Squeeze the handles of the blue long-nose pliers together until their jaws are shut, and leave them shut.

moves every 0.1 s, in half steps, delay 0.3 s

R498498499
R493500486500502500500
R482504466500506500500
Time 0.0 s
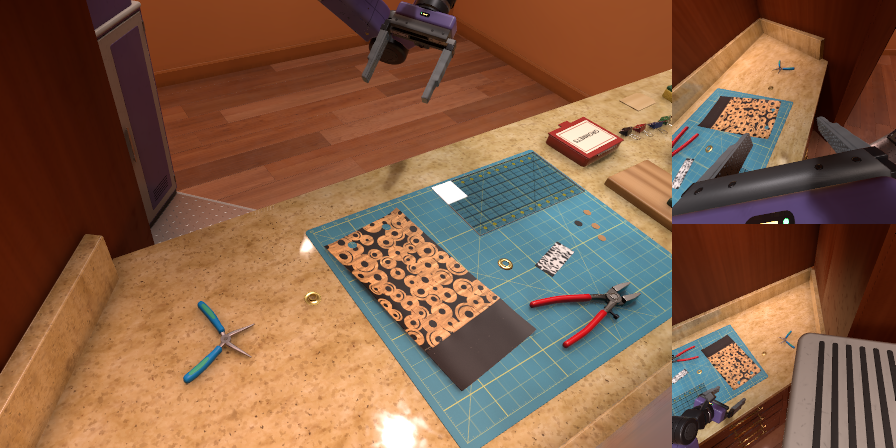C545 R534615445462565434413500549110e545634545

R470508442500512500500
R459512422498516499500
R455514412498516499500
R453514411497516501500
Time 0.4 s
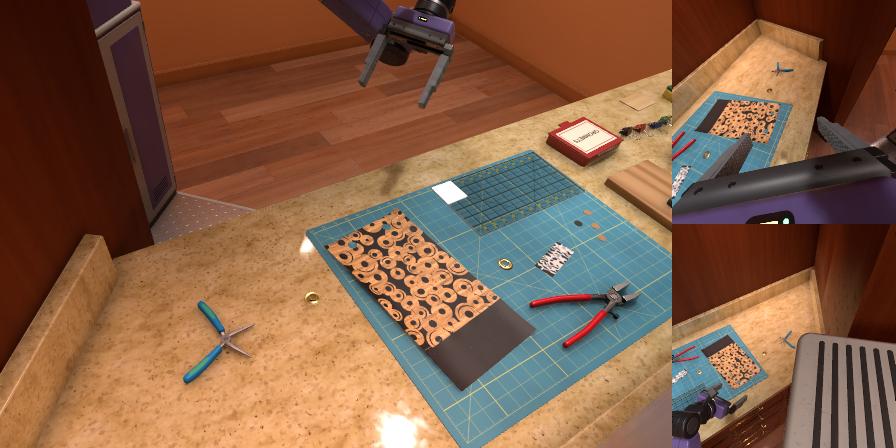C545 R530616438459565436416499554110e547633539

R453514411497516501500
R453516411499516502500
R453516411500518500500e501488420
R455516412498518499500
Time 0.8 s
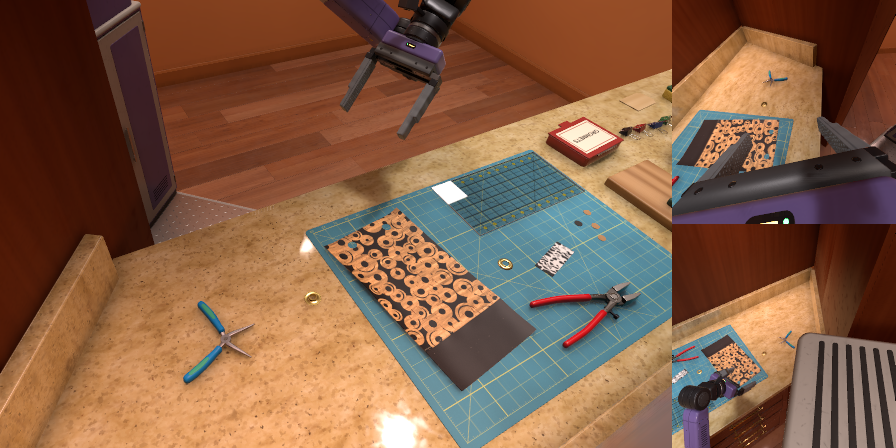C545 R518620416449564443425499566110e549630524

R455516412497516501500
R454518413497516501500
R454518413497516501500
R454520413497516501500
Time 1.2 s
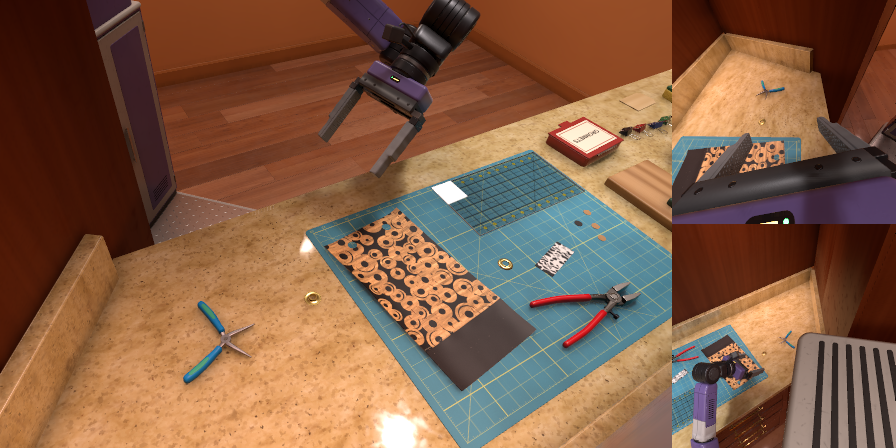C545 R508625397441564450434499576110e549626506

R451522414497516501500
R451522414497518501500
R453524415498518499500e461472412
R452526417498516499500
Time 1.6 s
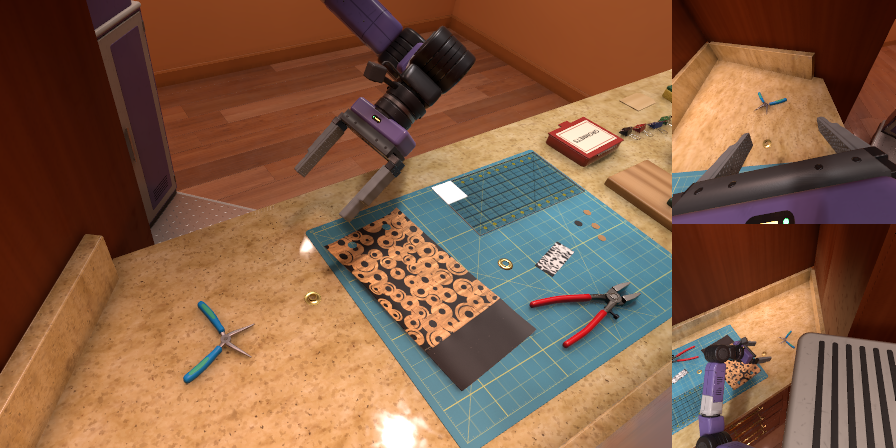C545 R497630378434563458445499584110e545620488

R451530421497516501500
R450532423497518501500
R455536436498516499500
R462536456498512499500
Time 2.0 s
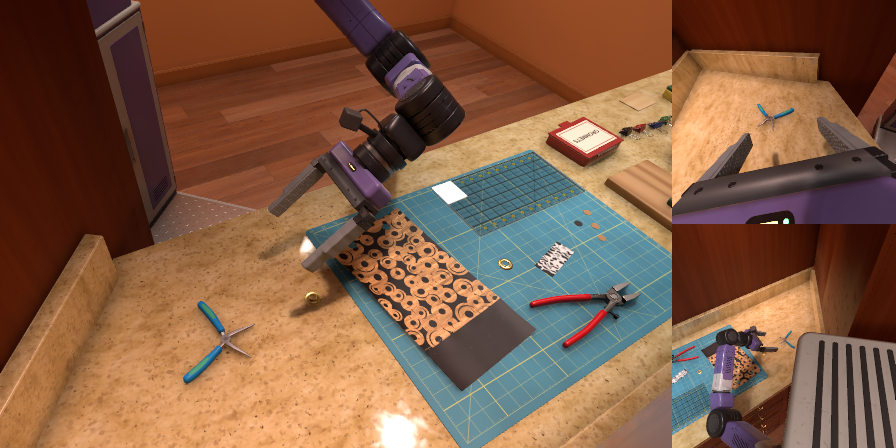C545 R487636362429562466456499590110e535613468

R475526477497506501500
hold
R500498500
hold
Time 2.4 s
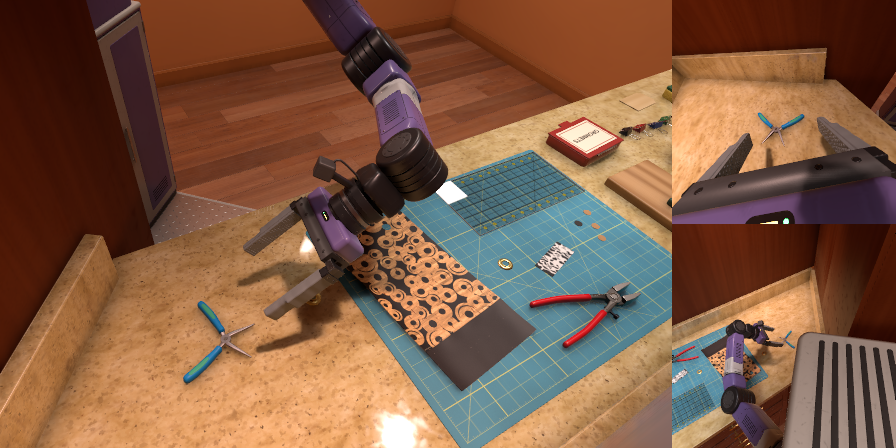C545 R479644351426561473466500594110e524607455

hold
R499496502
R496500498
R485518489500498500500
R474536478500496500500
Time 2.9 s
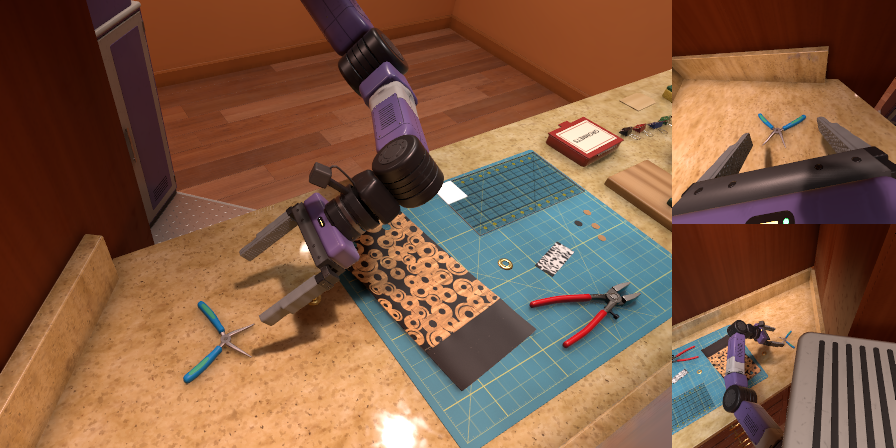C545 R479644351426561472465500594110e524608455

R466550473501496498500
R463552474501494498500
R464546478
R470540483500498500500
